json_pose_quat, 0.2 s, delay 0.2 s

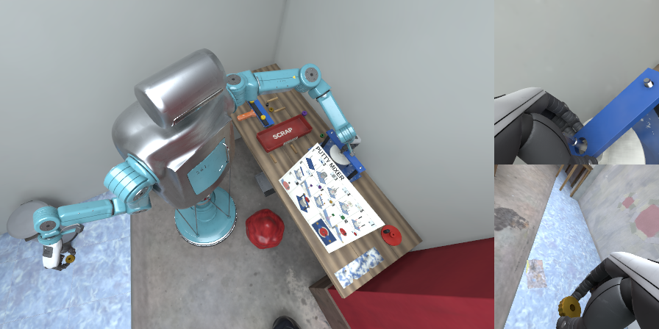R -104 -571 106, 0 1 -100, 42 -91 -1, 13, tips 16 27 124, 15 65 125, 7 45 63. L 522 562 152, 1 2 -100, -41 -91 -2, 34, tips 15 -22 124, 21 -70 125, 5 -71 125. Base. Camera 430 -267 1107, -23 41 -88, 79 61 8
{"right": {"position": [-0.104, -0.571, 0.106], "rotation": [0.004, -0.977, -0.215, 0.001], "gripper": 0.013, "thumb": [0.016, 0.027, 0.124], "index": [0.015, 0.065, 0.125], "middle": [0.007, 0.045, 0.063]}, "left": {"position": [0.522, 0.562, 0.152], "rotation": [0.008, -0.978, 0.211, -0.003], "gripper": 0.034, "thumb": [0.015, -0.022, 0.124], "index": [0.021, -0.070, 0.125], "middle": [0.005, -0.071, 0.125]}, "base": [0.000, 0.000, 0.000]}

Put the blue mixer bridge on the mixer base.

{"right": {"gripper": 0.000, "thumb": [0.018, 0.042, 0.120], "index": [0.017, 0.051, 0.121]}, "left": {"position": [0.522, 0.562, 0.142], "gripper": 0.019, "thumb": [0.018, -0.060, 0.110], "index": [0.020, -0.046, 0.117], "middle": [0.005, -0.058, 0.121]}}
